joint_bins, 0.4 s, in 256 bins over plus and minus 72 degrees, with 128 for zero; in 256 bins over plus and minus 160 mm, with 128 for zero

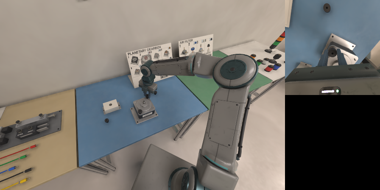R joints -2 47 62 100 -47 64 -90, 433 359 123, 1 -1 -100, -17 -98 0, 26. Torso joints 483. Base. Head 26 50. Camera -7 184 690, 58 28 -77, 44 -90 0

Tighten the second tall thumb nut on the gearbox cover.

117 117 107 128 146 118 206 0 128 128 128 128 128 128
